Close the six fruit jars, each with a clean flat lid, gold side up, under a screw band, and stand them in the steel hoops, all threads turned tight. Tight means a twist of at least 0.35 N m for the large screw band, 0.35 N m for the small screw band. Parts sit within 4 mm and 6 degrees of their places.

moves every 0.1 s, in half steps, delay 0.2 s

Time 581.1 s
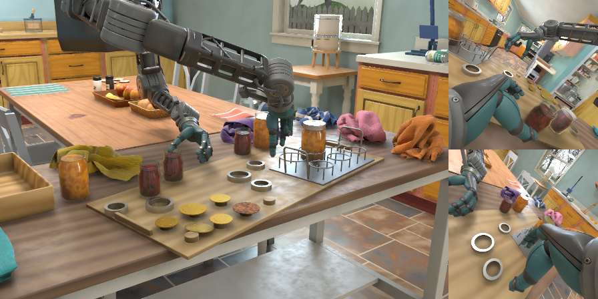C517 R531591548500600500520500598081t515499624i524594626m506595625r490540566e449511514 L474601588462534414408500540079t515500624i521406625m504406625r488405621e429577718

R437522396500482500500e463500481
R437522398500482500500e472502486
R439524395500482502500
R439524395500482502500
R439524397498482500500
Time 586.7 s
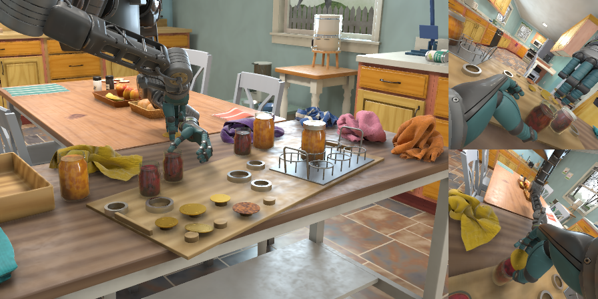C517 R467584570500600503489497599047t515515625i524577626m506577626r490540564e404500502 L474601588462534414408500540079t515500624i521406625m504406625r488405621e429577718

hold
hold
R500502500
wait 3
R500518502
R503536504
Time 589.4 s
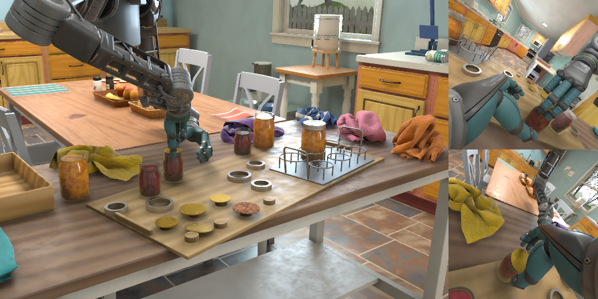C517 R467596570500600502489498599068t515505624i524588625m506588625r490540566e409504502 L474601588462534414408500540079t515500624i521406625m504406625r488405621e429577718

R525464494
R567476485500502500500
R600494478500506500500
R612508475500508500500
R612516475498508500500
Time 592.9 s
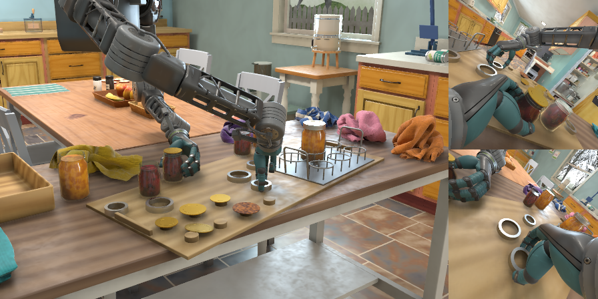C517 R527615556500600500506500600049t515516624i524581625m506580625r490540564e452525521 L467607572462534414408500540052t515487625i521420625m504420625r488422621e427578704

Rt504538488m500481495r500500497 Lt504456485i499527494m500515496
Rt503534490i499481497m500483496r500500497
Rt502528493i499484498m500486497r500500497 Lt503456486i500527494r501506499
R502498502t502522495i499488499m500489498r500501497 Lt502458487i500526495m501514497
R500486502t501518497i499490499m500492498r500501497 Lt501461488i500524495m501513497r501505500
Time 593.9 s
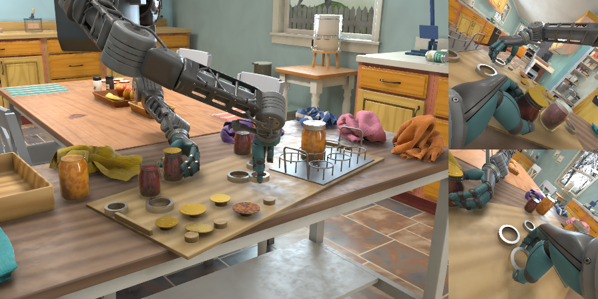C517 R523605557500600500492500600050t515516624i523581626m506581625r490542556e450521517 L467607572462534414408500540051t515487624i521421625m504421625r487422622e427578704

R414464520500408500500t502527494i499485498m500487497e499478492 Lt501470494i500516498r500504500
R414466518500406502500t502527494e499480494 Lt501466492i499518497m500510498
R414466520500406502500m500488497e499482494 Lt502462490i499521496m500512497r501505499
R414466520500408502500e499482494 Lt502461489i499522495
R412466518498406502500t502525494i499487498
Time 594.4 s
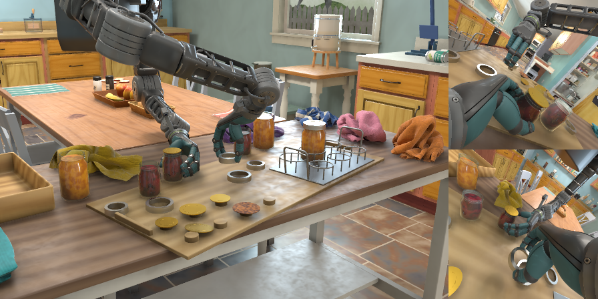C517 R502595562501600500421501561050t515516624i524581626m506580625r490543556e449515515 L467607572462534414408500540051t515487624i521421626m504421625r487423622e427578704

R414464518498406502500t502524495m500489498
R412466520500406502500 Lt502462490i500521496
R414468520500406502500 Lt502464491i500520496m501511498
R416484520498408502500t502522496i499488499m500490498e504490499 Lt501465492i500519497m501510498
R426500518498412502500e513490504 Lt501467493i499518497
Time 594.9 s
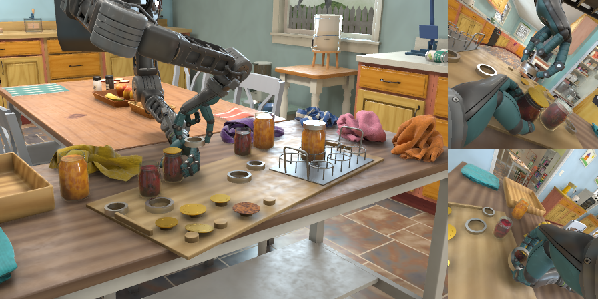C517 R478586567501600500402501478050t515516624i524581625m506580625r490543556e447512513 L467607572462534414408500540051t515487624i521421625m504421625r488423621e427578704

R453516510500428502500i499489499e524484511 Lt501468493i499517497r500504499
R478524505500448502500t502521496e530476512 Lt501469493m500509498
R494516501500472500500e522484511
hold
Rt501523496i499488499 Lt501467493i499518497m500510498r500504500
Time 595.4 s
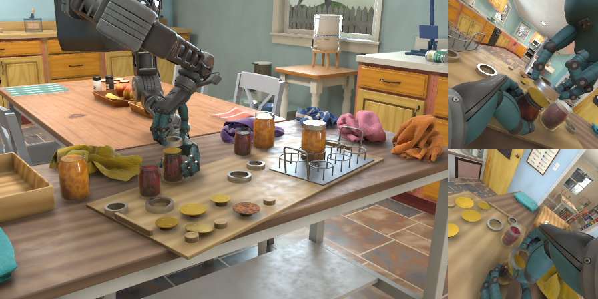C517 R467589570500600500431500428050t516516624i524581626m506580625r490543556e452507515 L467607572462534414408500540051t515487624i521421626m504421625r488423621e427578704

hold
hold
hold
R501502506
R499504510
R499504508t502524495i498487498
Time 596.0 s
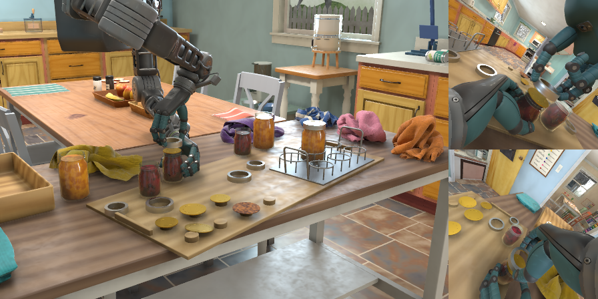C517 R467589570500600500431500428050t516516625i524581626m506580625r490543556e452508515 L467607572462534414408500540051t515488625i521421626m504421625r487423622e427578704

Lt501466492
hold
hold
R500508500 Lt501465491i500519496
R500516498 Lm500511498r501505499
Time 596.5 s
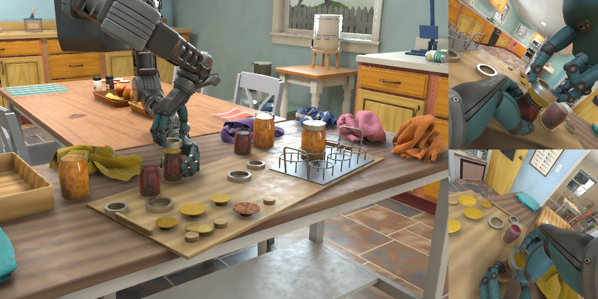C517 R467589571500600500431500428050t516516625i523581625m506580625r490543556e453508516 L467607572462534414408500540051t515487624i521421626m504421625r487423622e427578704

R500518498
R500518500
R502518502
R502514502
R500508500 Lt501466492r500504499
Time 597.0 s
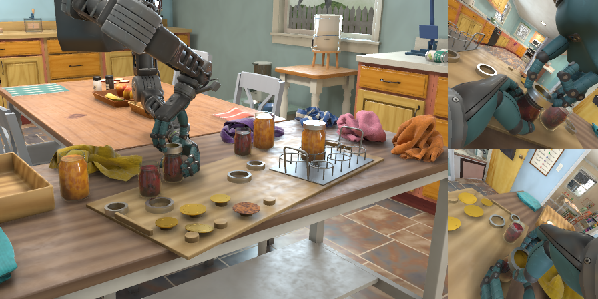C517 R467594571500600500431500428050t516516625i523581625m506580625r490543556e454510517 L467607572462534414408500540051t515487624i521421625m504421626r488423621e427578704

hold
hold
R500502498500528500500 Lt501467493i499518497m500510498
R500502498500558500500
R499504496500582500500
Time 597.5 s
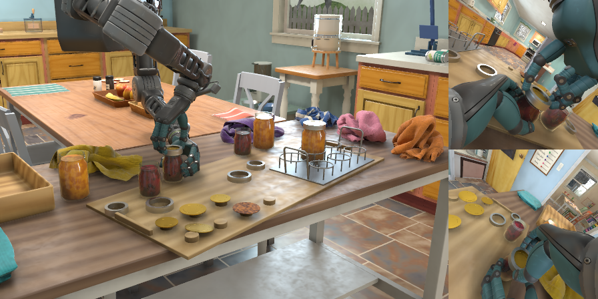C517 R467595571500600500421501438050t515516625i523581625m506580625r490543556e453511516 L467607572462534414408500540051t515488624i521421626m504421626r488423621e427578704

R497504496500596502500
R497504496500602502500e448494471
R497504496500602500500
R496502499500604500500
R496504499500604502500 Lt501466492m501510498
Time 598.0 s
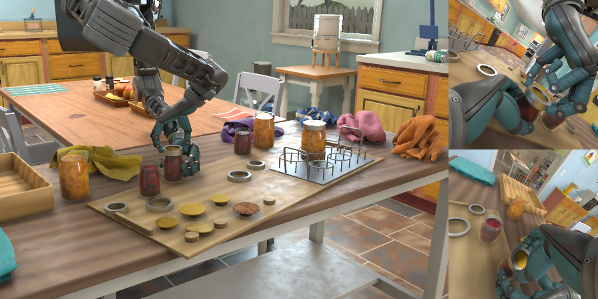C517 R467595571501600500402501521050t515516624i523580625m506580625r490543556e441510510 L467607572462534414408500540051t515488625i521421626m504421626r488423621e428577704

R496504499500604502500
R494502501502604500500
R494504501502604500500 Lt502465491i499519496r500504500
R494504501500602500500
R494504503500602500500
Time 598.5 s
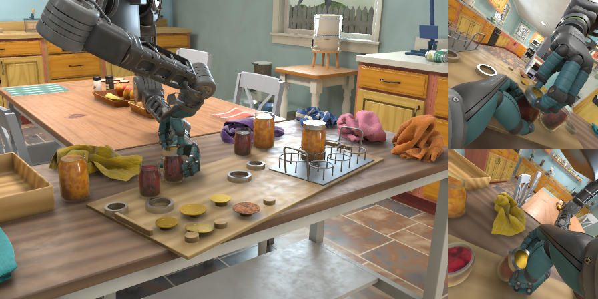C517 R467595570500600500453501588050t515516624i523580625m506580625r490543556e418506503 L467607572462534414409500540051t515488624i521421626m504421626r487423621e428577704

R494504503502602500500
R494504503502590500500
R495504505502572500500
R497502505502542500500
hold
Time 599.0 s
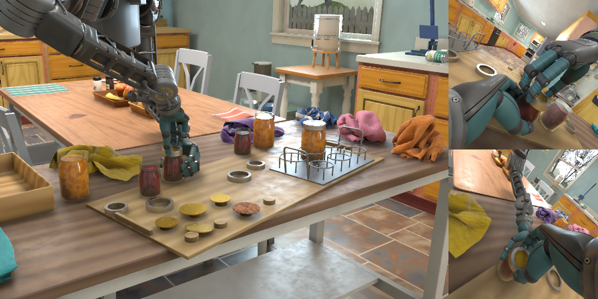C517 R466595570500600499534501594050t514516624i523580625m506580625r490543556e400499502 L467607572462534414409500540051t515487624i521421625m504421626r487423621e428577704

hold
Rt505524495i499489499
Rt504518497i499491499m500492498 Lt502466492
Rt501506500i500497500m500497500
Rt500499500i500501500m500501500
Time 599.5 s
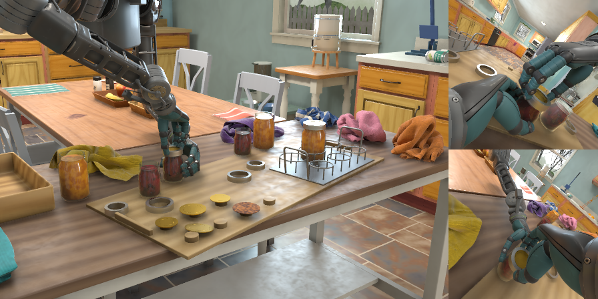C517 R466595570501600499540500592050t514516624i523580625m506580625r490543556e398498503 L467607572462534414409500540051t515487624i521421625m504421626r487423621e428577704

Rt500497500i500503500m500503500
Rt500496500i500505500m500505500
Rt501491500i500509500m500509500r500498504
Ri500505500m501505500r500497506
Rt501496500r500498507
Rr500500505
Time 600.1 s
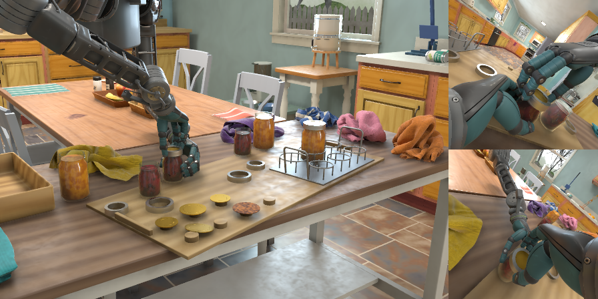C517 R466595570500600500540500592068t514506625i523589625m506589625r490541560e398498503 L467607572462534414408500540051t515487624i521421625m504421626r487423621e427578704

Rr500500504
R500500500500496500500
R500500500500474500500i501499500
R502500500500444500500
R502500500500420500500
